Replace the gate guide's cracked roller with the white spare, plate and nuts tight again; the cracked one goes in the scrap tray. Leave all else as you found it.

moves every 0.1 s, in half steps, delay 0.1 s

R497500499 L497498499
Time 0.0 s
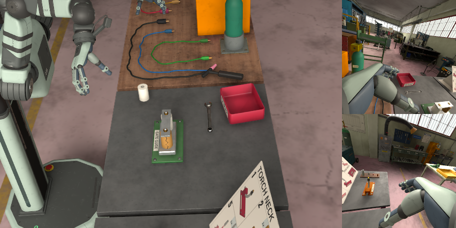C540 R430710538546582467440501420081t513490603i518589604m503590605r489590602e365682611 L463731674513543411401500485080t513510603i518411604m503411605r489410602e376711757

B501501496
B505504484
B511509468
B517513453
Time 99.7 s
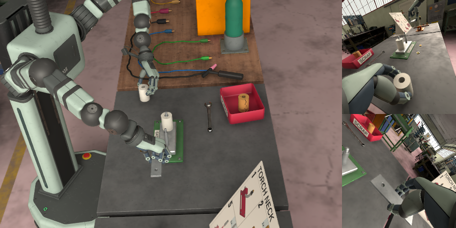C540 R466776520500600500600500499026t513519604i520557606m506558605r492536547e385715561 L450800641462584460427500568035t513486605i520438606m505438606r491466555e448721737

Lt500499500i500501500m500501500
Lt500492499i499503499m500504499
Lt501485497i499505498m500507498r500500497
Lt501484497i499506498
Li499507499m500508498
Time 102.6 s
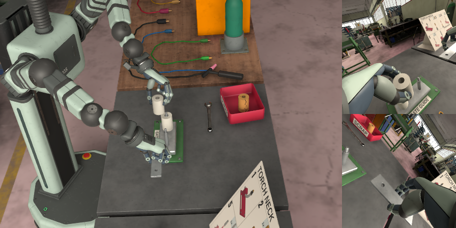C540 R466777520500600500600500499026t513519604i520557606m506558605r492536547e385714561 L469769579491584447401499515033t513485605i519440605m505440605r491464547e429702670

Rt503522494m499491497 L521506426499484498500
L512512453499490498500e497552445
L506512480e510538472
L503508498497498499500e513524491
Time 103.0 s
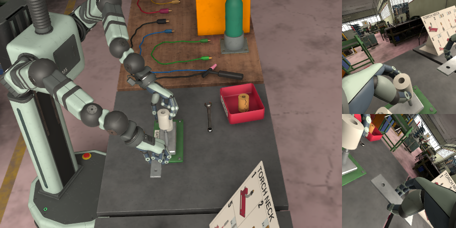C540 R466776519500600500600500499026t514519605i520558606m505558605r492536547e385714561 L473772566496584446400499507033t512485605i520440605m505439605r491464547e428712658

L501502504
hold
L498498504
hold
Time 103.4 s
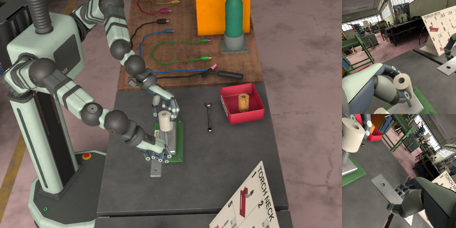C540 R466776520500600500600500499026t514519605i520558606m505558605r492536547e385714561 L473773567496584445400500507033t512485605i520440605m505439605r491464547e429713658

hold
hold
L499496506
L500496507
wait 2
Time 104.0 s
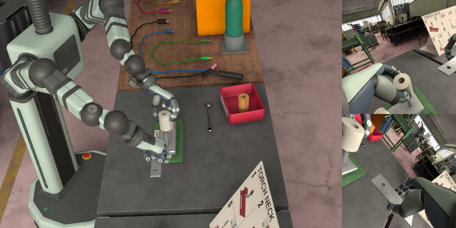C540 R466776520500600500600500499026t514519605i520558606m505558605r492536547e385714561 L473772567496584445400500507033t512485605i520440605m505439605r491464547e429712658

hold
L498502504503500501500
L495504503
L495508503
L498510504501500502500
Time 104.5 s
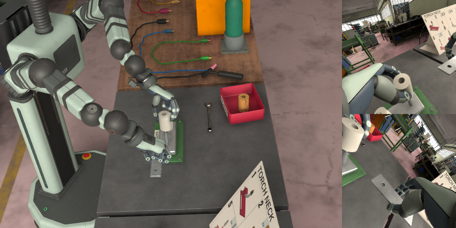C540 R466777520500600500600500499026t514519605i520558606m505558605r492536547e385714561 L473773567496584447400499507033t512485605i520440605m505439605r491464547e429713658

L499512506
Rt501521493i499488496 L498512504
L498510504
L499506503
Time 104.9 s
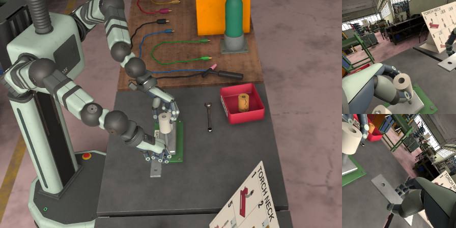C540 R466777520500600500600500499026t514519604i520558606m505558605r492536547e385714561 L473776567495585447400498507033t512485605i520440605m505439605r491464547e429714657

L499502503
hold
L498498504
hold
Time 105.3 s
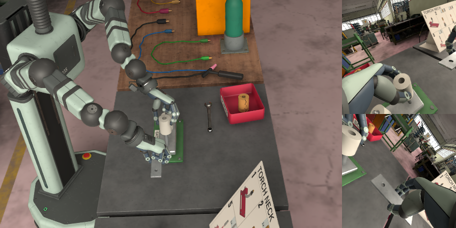C540 R466776520500600500600500499026t513519604i520557605m505558605r492536547e385714561 L473777567495585447400498507033t512485605i520440605m505439605r491464547e429714657

Lt502483496
hold
hold
hold
hold
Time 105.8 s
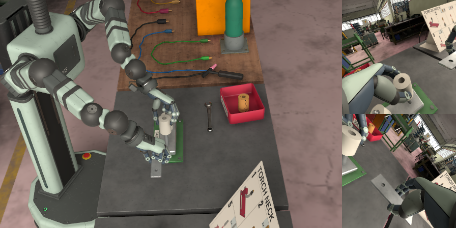C540 R466776520500600500600500499026t513519604i520557605m505558605r492536547e385714561 L473777567495585447400499507032t513485604i520440606m505439605r491464547e429714657

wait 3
L501498504
L501500504
L501504504
L498504504
L498504504
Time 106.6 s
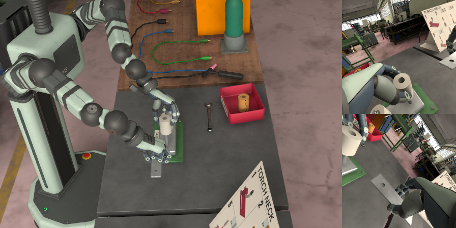C540 R466776520500600500600500499026t513519604i520557605m505558605r492536547e385714561 L473778567495585447400499507032t513485604i520440606m505439605r491464547e430715657

L498506504
L498506504
L498498504
hold
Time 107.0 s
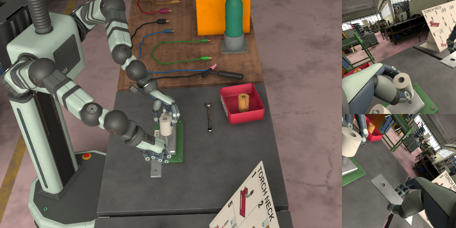C540 R466776520500600500600500499026t513519604i520557605m505558605r492536547e385714561 L473778567495585447400499507032t513485604i520439606m505439605r491464547e430715657

L498498501
hold
hold
hold
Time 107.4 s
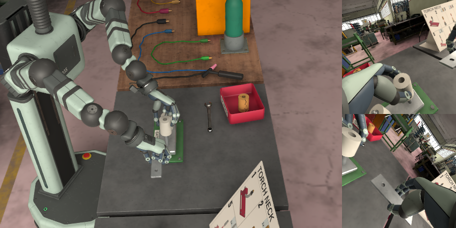C540 R466777520500600500600500499026t513519604i520557605m505558605r492536547e385714561 L473779567495585447400498507032t513485604i520439606m505439605r491464547e430715657

L498494504t499484497i498508498m500508498
L498492504
hold
hold
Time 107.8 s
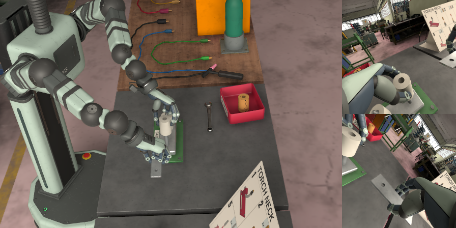C540 R466776520500600500600500499026t513519604i520557605m505558605r492536547e385714561 L473778567495585447400498507033t512485604i519440605m505439605r491464547e429715657

hold
hold
hold
Lt502483496
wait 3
